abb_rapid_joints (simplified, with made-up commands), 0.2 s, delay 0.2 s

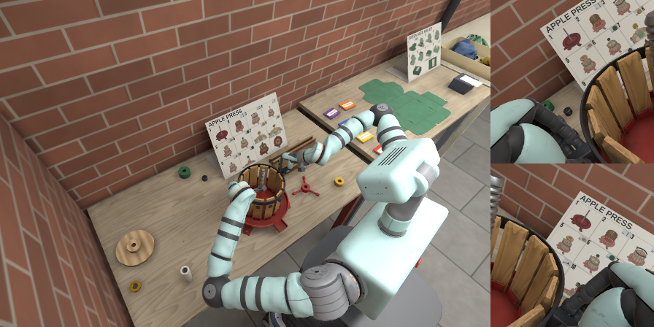R joints 92 65 -88 129 61 -74 131, 490 -103 191, 11 29 -95, 99 -8 9, 7, tips 13 23 105, 19 43 106, 4 43 104. L joints 52 46 -30 118 79 -101 89, 512 119 195, -4 -26 -97, -99 12 1, 7, tips 13 -29 104, 17 -48 105, 3 -49 105. Torso joints 219. Base. Camera 79 527 1092, 46 -46 -76, -68 -73 3
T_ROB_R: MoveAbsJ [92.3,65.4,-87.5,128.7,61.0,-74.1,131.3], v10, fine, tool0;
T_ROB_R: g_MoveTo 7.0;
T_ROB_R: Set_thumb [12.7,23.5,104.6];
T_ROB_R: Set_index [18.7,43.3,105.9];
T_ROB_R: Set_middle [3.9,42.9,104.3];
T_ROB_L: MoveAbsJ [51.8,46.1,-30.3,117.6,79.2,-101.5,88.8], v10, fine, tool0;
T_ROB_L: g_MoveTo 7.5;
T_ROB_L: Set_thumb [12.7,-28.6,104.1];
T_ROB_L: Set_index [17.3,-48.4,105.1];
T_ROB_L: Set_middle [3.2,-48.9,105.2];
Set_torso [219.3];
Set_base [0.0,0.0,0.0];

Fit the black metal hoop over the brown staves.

T_ROB_R: MoveAbsJ [90.8,64.9,-87.8,128.4,59.1,-73.8,131.6], v30, fine, tool0;
T_ROB_R: g_MoveTo 0.0;
T_ROB_R: Set_thumb [12.7,38.8,99.9];
T_ROB_R: Set_index [16.9,35.9,102.7];
T_ROB_R: Set_middle [4.0,37.9,101.5];
T_ROB_L: MoveAbsJ [50.5,45.8,-30.5,117.7,77.6,-100.4,88.0], v30, fine, tool0;
T_ROB_L: g_MoveTo 0.0;
T_ROB_L: Set_thumb [12.9,-40.6,100.1];
T_ROB_L: Set_index [16.9,-41.5,102.9];
T_ROB_L: Set_middle [3.5,-44.2,103.3];
Set_base [0.0,-0.1,0.0];
